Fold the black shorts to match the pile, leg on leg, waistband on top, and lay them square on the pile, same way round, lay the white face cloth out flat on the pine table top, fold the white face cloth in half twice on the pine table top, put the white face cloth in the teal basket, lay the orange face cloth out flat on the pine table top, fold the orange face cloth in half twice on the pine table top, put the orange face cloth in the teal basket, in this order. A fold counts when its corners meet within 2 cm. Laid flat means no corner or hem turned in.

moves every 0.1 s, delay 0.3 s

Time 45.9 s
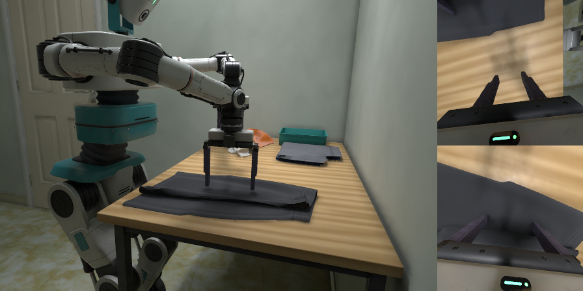C512 R511580462500600500598500481128e459491411 L513557524500600500408500539063e507480598

hold
hold
R500500497
R499500494
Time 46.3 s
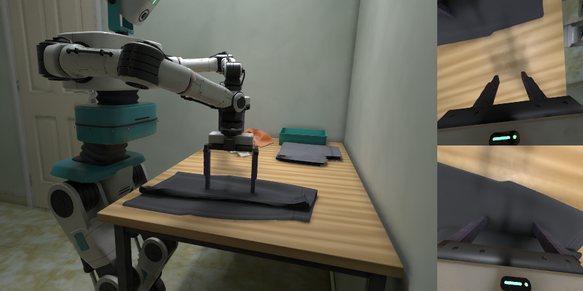C512 R511581462500600500598500481128e459492411 L514558524500600500410500543063e507480598

R498500490
R497500487
R497500483
R496500481
R496500480
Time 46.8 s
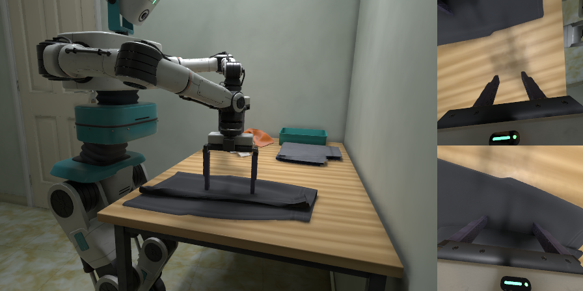C512 R510581459500600500598500481128e458492410 L514558524500600500409500543063e507480598

R496500480
R496500481
R496500481
R496499480
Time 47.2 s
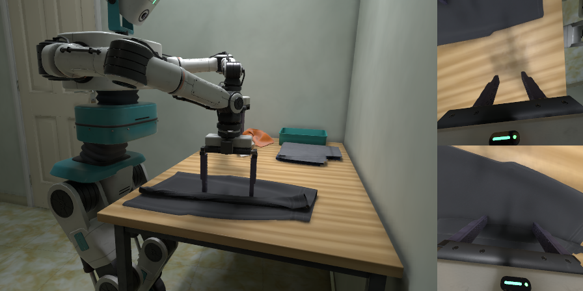C512 R509581451500600500598500481128e454492404 L514558524500600500409500543063e507480598

R496498480
R496498481
R496498481
R497498480
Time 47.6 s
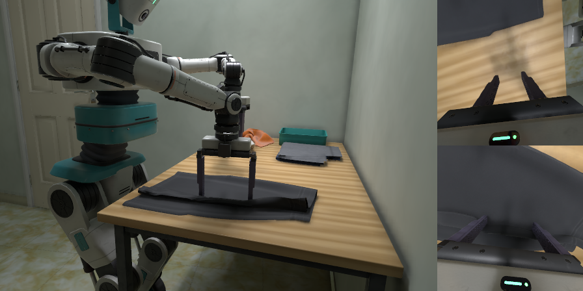C512 R507581443500600500598500481128e450491399 L514558524500600500409500542063e507480598

R497498480
R497498480
R496498480
R496498480
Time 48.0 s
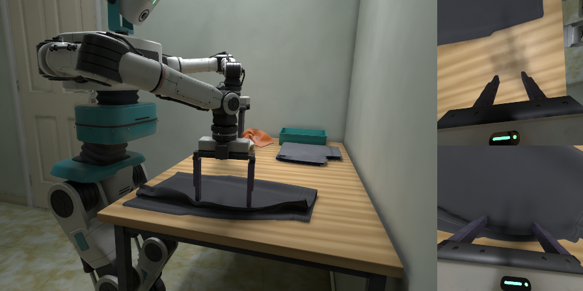C512 R505580434500600500598500481128e445490394 L514558524500600500409500542063e507480598

R496498481
R497497481e491494493
R497496481
R496495481
